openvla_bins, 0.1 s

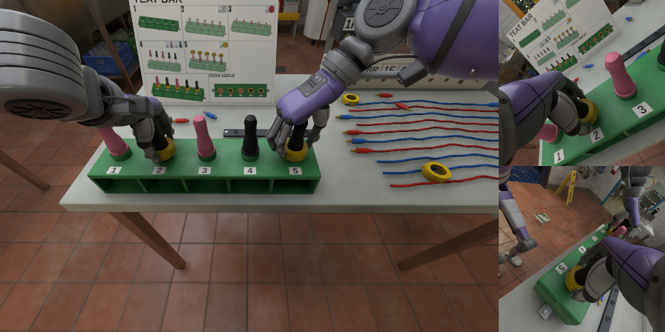R 91 -39 390, 1 65 76, -96 22 -18, 44, tips 14 16 124, 24 75 125, 6 76 125, -10 41 59. L -178 -39 391, -1 64 77, -2 77 -64, 44, tips 14 -18 124, 24 -77 125, 6 -77 125, -10 -41 59. Base. Head 0 50. Camera 1168, 0 -64 -77

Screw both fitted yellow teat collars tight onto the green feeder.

128 128 128 128 151 156 78 129 128 127 128 128 128 128 128 128 128 128 128 128 129 128 127 150 155 78 128 128 128 128 128 128 128 128 128 128 128 127 128 128 128 128 128
